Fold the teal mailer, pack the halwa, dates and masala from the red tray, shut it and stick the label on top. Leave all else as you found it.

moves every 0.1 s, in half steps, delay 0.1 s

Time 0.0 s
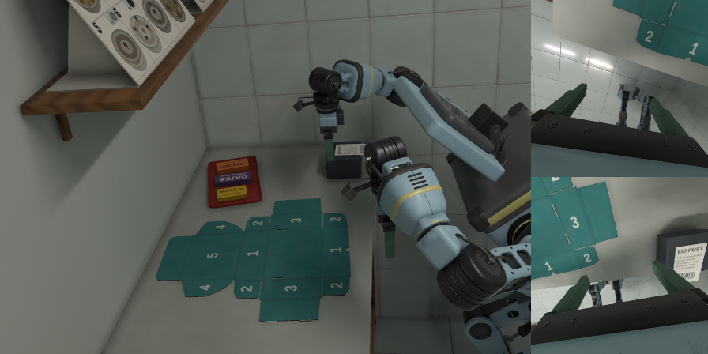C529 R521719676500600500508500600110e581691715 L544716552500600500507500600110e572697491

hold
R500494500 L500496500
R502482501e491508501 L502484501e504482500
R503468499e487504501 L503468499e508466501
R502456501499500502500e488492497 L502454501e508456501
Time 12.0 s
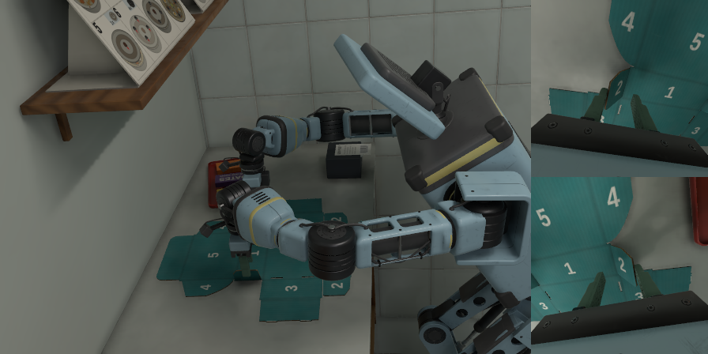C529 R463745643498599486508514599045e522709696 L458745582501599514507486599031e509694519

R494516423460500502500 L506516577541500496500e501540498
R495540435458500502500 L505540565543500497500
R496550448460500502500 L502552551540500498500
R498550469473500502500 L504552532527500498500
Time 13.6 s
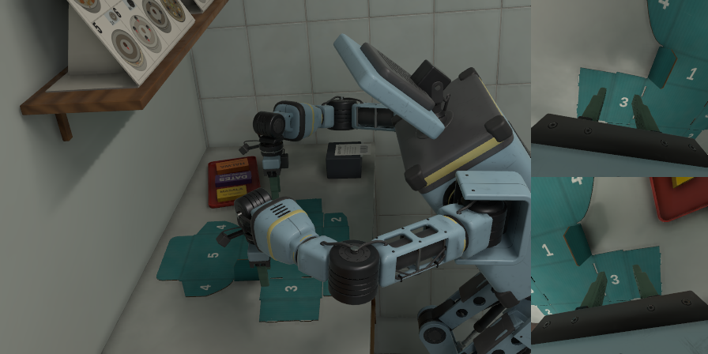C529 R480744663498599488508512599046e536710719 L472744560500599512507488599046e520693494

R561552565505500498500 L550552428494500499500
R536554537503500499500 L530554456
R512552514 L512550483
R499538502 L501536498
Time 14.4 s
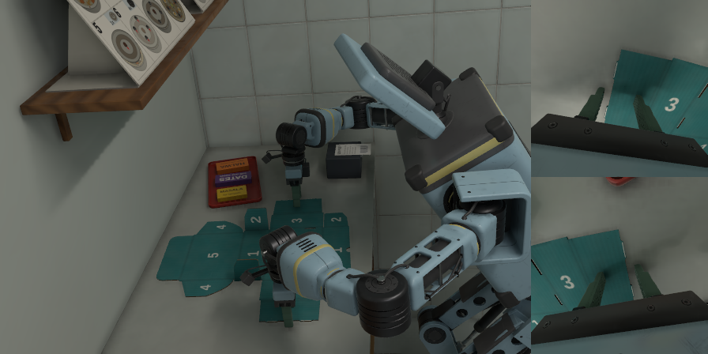C529 R493760676499600492508508599052e550716731 L483760545500600508507492599052e530700481

hold
R501506498 L499506502
R501506494 L499504508
R500504485 L498504514
R501502478 L498502521502502501500
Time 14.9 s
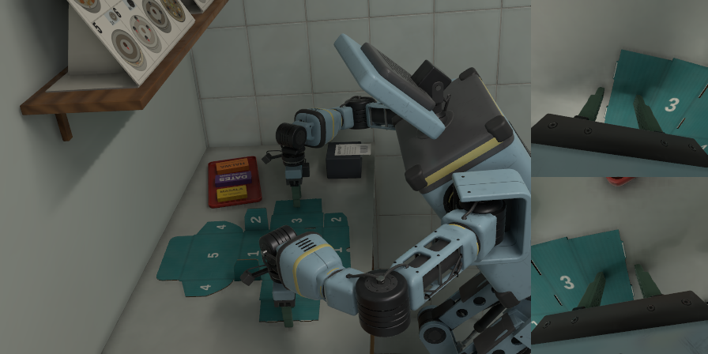C529 R493760676499600493508507599053e549716730 L483760545501600507506493600053e529700482

R499500476 L497498523
R499492482 L498492519
R499480487 L499480513
R499462482e485480494 L501462518e495478507
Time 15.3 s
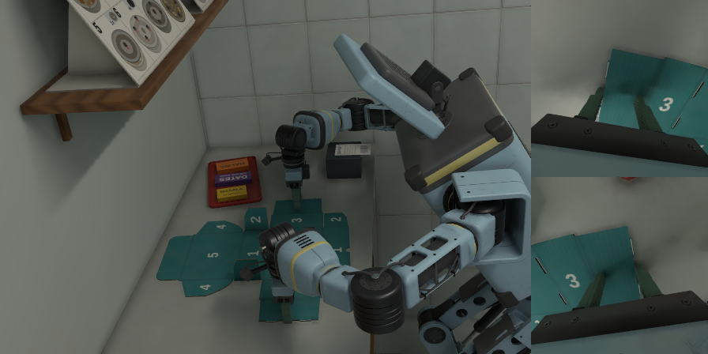C529 R493760673499600493509507599053e548716729 L482759548501600507507493600053e528700484

R499460482 L503458519
R499498502 L501498498
R501542522 L498542475
R500542511 L498542488
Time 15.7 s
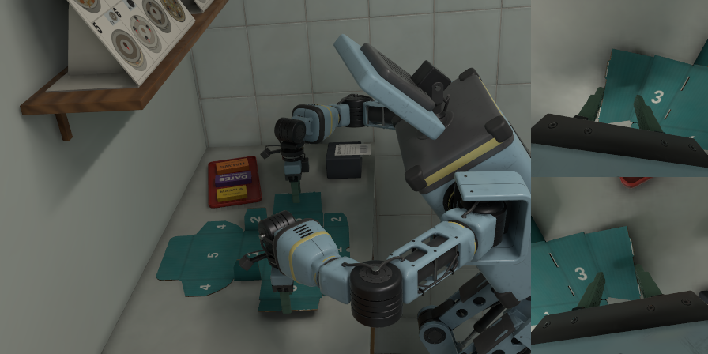C529 R493756673499600493508507599052e548715730 L483756548501600507507493599052e529699483

R499510487 L501510513
R499478478 L501478522
R500456480 L500456520
R498442469 L504440532
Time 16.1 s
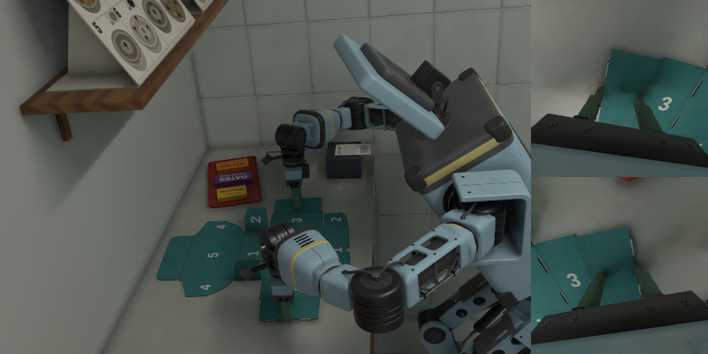C529 R492758673499600493509507599054e547715729 L482758548501600507507493600054e528699484

R496438453 L504438547e481468524
R496448437 L506450563
R497460436 L506460563
R503458473496498498500e483468488 L506458527
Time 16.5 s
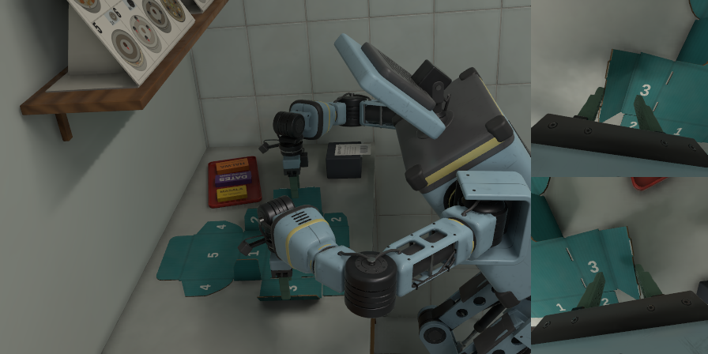C529 R492745666499600494509506599054e541710724 L483745556500600506507494600054e524693488

R518450510e512456518 L514450487
R553468503e525472528 L555470489
R589506471e523500523 L593506516
R600536454 L606534532
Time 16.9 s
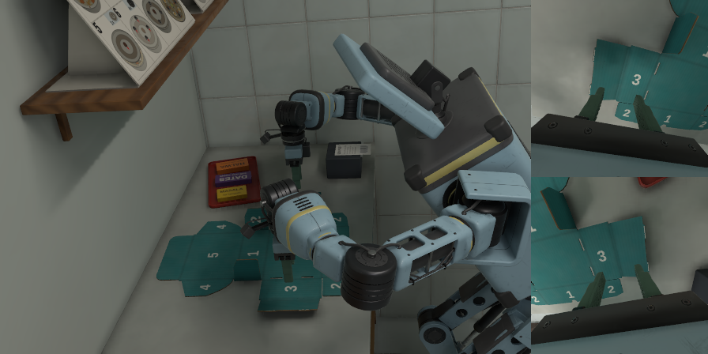C529 R497737663499600492509508599052e541704725 L488736558500600508507492599052e525690487

R593548455 L600546532
R570566463 L576566526e498522499
R545582476 L547582518
R521576487 L522576509
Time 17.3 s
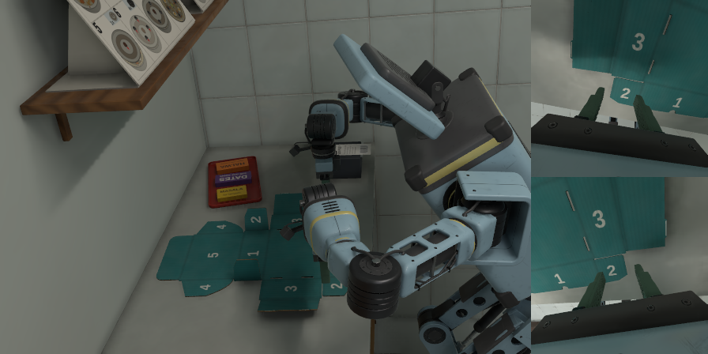C529 R516747653499600492508508599052e544709727 L508747564500600507507493599052e526693486

R506556496 L507558503
R500534500 L500534500
R500520500 L500518500
L500508500
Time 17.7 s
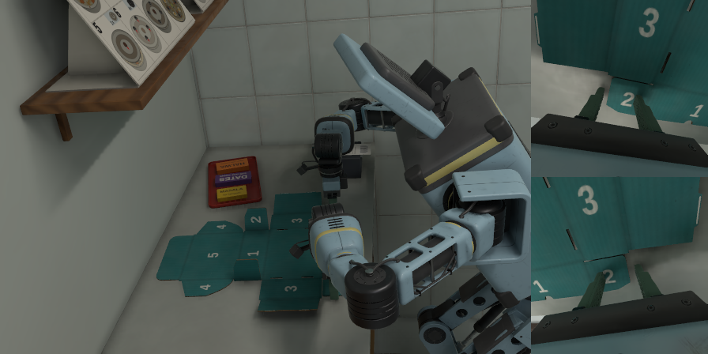C529 R518760652500600492508508599052e545716727 L511759565501600507507493599052e526700486

hold
hold
R499504493 L499504506
R500504485 L502504512
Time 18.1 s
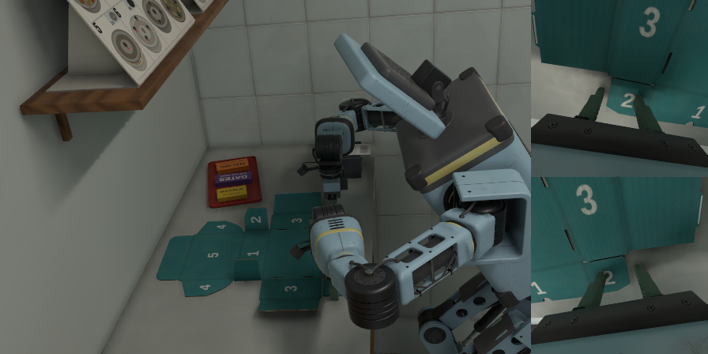C529 R518760652499600493508507599052e545716727 L511760565500600507507493599052e525700486

R501502478 L501502518
R501500477 L501500518
R500492485 L501492513
R500482489 L501482509
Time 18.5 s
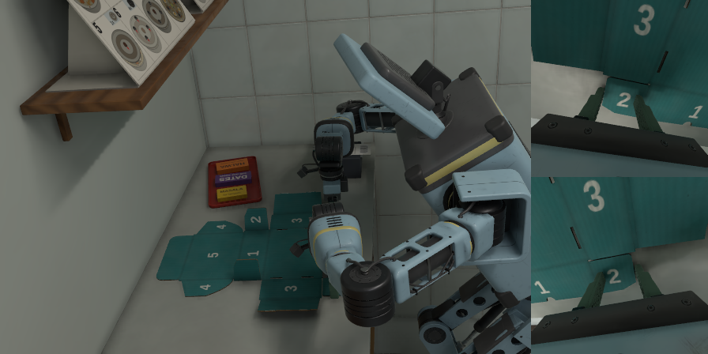C529 R518760649499600493509507599053e543716724 L511760567500600506507494600053e524700489

R499464487497500501500 L501464513504502500500
R500460485 L503460514e497476507
R501498503 L500498496e508494492
R501540522496500500500 L497540477
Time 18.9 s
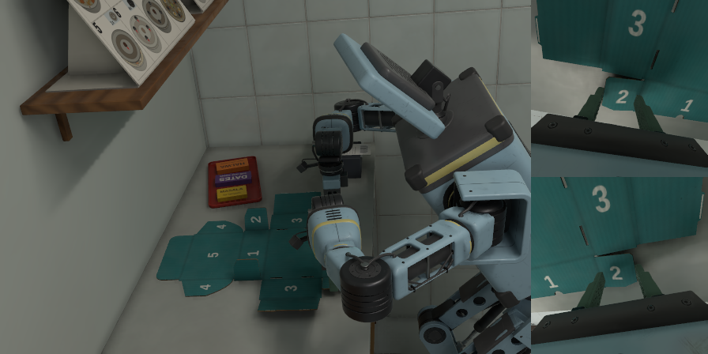C529 R518754648499600494509506599054e541713723 L512754568501600506508494599053e523697489

R501540509 L500540489
R498510484 L502510516
R499480478 L501478522
R497456481500500500497e476474485 L500458520500500500497
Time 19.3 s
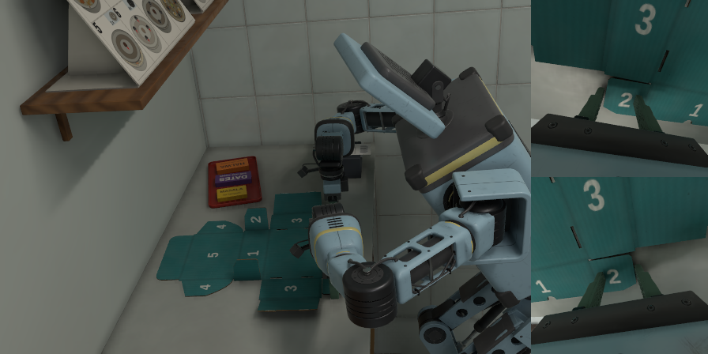C529 R519760648499600493509507599054e542716724 L512759567501600507508493599054e524699489

R498440469496498500497 L502442531504500502497
R498440454493498501485 L504440547509500499484e482468527
R496448439484500502500 L506448563518500499500
R492462431473500502472 L506462572525500498480
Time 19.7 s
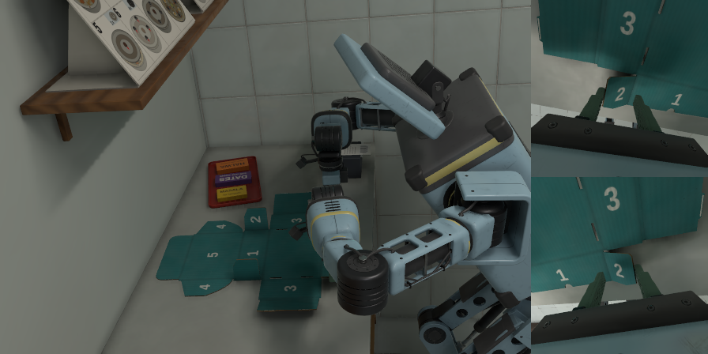C529 R518747642499600491509509599044e535710718 L512747574501600509508491599038e520693494

R493488425464500502500 L507488575534500497500
R496516424460500502500 L507516575541500496500
R496540433457500503500 L505540565545500497500
R494552447459500504500 L504552552542500498500
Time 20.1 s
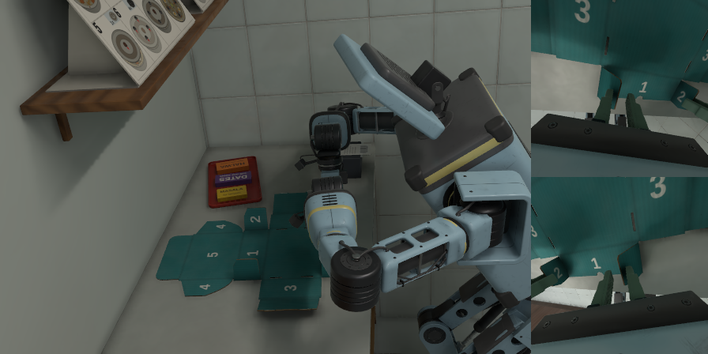C529 R517746628497595469509531595024e535715716 L513746588503595531507469595024e519698495

R496548468472500503500 L504548532527500498500e513546486
R499532487 L501532513
R501486509509500499500 L498486490491500501500
R503442529523500497500e471442492 L497442471476500501500
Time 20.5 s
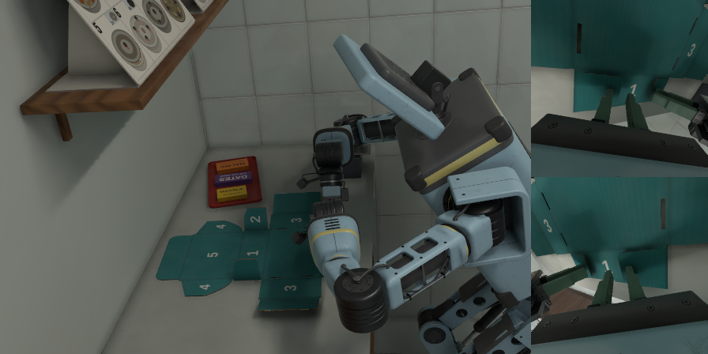C529 R516755620496588452507548587023e539725718 L514755596504588548507452587024e521706493

R504422552534500497500 L494422447466500503500
R508430567539500499503 L496430437465504507503
R514458558539504515500 L499452462473528517500
R520486544539506532505 L503474497482554527500
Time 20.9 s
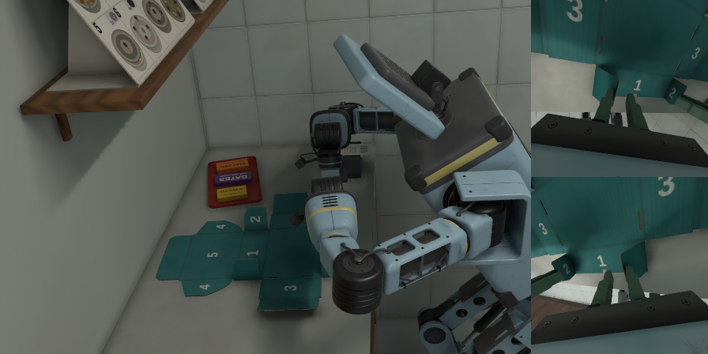C529 R517742630496596471508529595024e535712717 L513741586502595530509470595026e520695494

R521498533536506537500e481454483 L506488516487566531500e483474534
R519498526531504535500e482442481 L507488520488568534500e482474532
R514498519522502525500e487446484 L505488519488568532500e486476529
R508498512513502514500e492462488 L505488519489562530503
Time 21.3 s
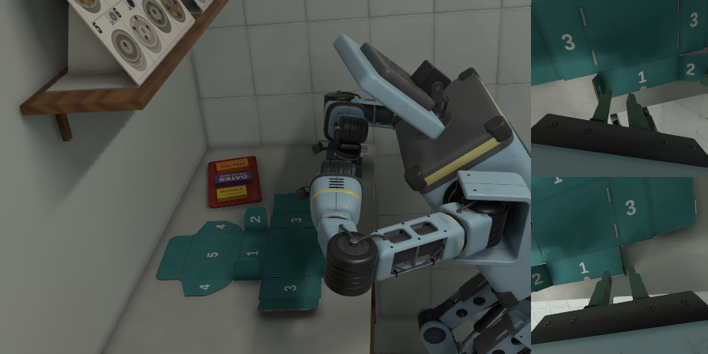C529 R522739638470595499508504600029e531699714 L514737588489597520560490580027e516688502

R504500506506502507500 L503492512494538519500
hold
L500500500500502500500
hold
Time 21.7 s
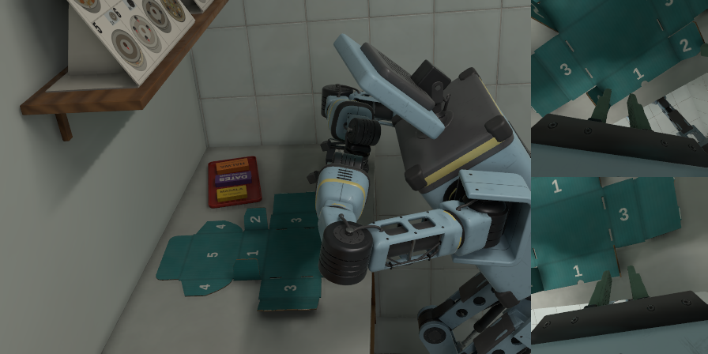C529 R522739639465594503509500600029e530697713 L515735590483597519577501564030e516686504

hold
hold
R488526497 L502496510496528514500
R478552495501498498496 L504494521493556527503
R475560498 L506492527490568533500
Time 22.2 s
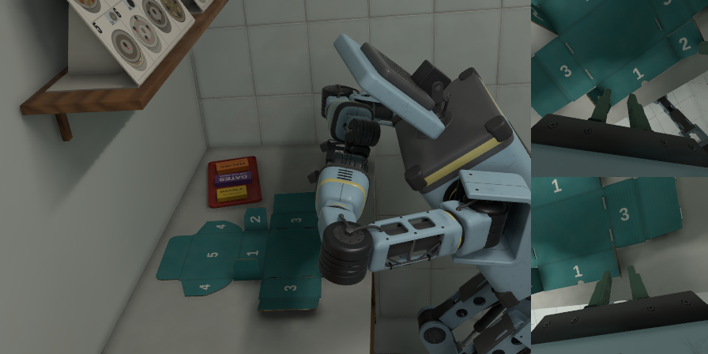C529 R521743639466594503509500600027e530700713 L515735592479596520585508552030e515686506

R478554499500500500500 L506492527488568532500
R485542500 L506492527488566532500
R490530502499500502474 L507492525491562531500e498486510
R495516502 L504494515494540519500
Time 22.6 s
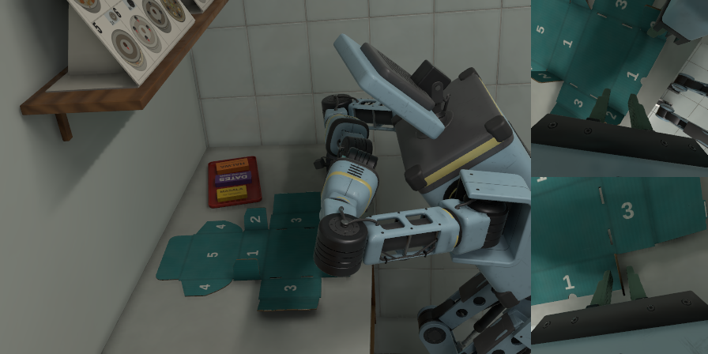C529 R517753638466594503508500600025e531706713 L516733597469592525595529510033e514685509

R500506500500500500500 L502498505
R500502500
hold
hold
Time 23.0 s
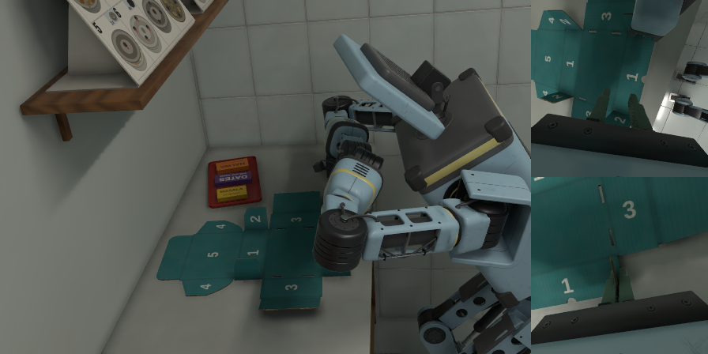C529 R516755639466594503508500600002e531707713 L517733599466590528592537492033e514683510

R494496499499500476500e500486504
R489490500497500451500
R487490501495500441500
R485490500495500441500
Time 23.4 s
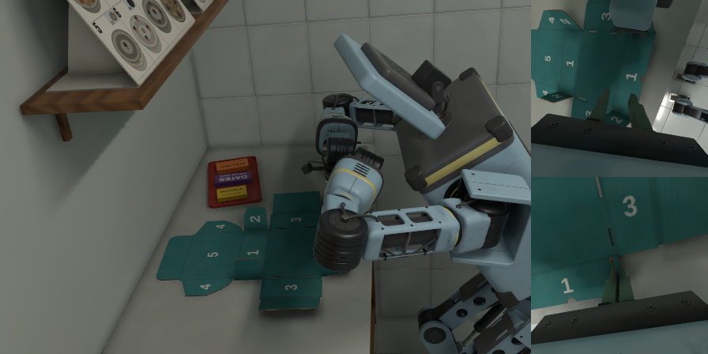C529 R514753639492600501508500600002e531705714 L517733599466590528593537493033e514683510

R485492500495500441500
R485494500495500441500
R485498500496500439500e477510462
R483500499497500440500e473492456 L499500506
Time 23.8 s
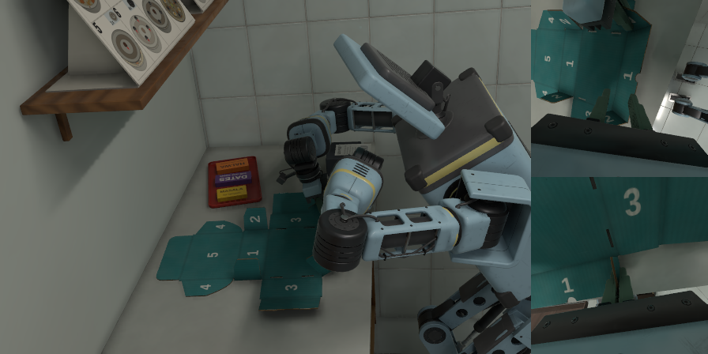C529 R511751639530595497508501600002e529707710 L517733599466590528593537493033e514683510

R482502501497500442500e471482451 L502506542
R482504501496500444500e474480450 L501514579
R486504503496500455500e476486450 L496530585
R491504501498500469500e483494462 L489546567502500501494
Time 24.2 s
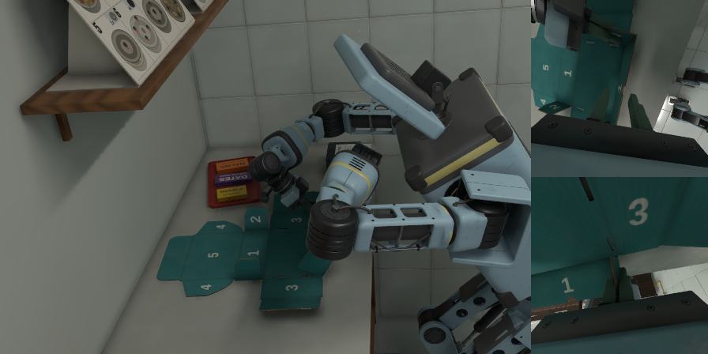C529 R507751639567574494508500600002e523704700 L517735610466590528593537492033e511683519

R496504500500500485500e492498479 L480560537
L473568512500502500497
L475558502
L483542499500500500476
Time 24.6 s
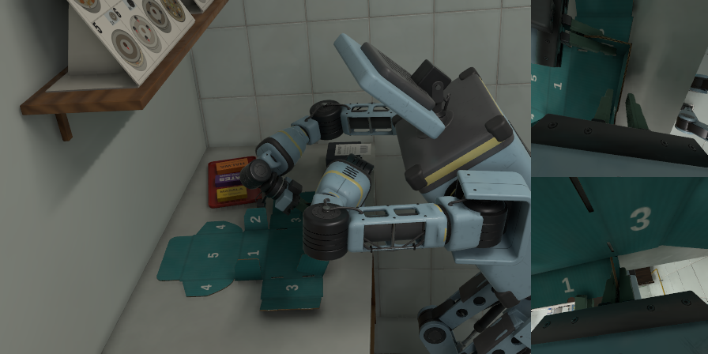C529 R506751640574567493509500600002e521703695 L512749617467590528593537492024e508692528

L491522501
hold
hold
hold
hold
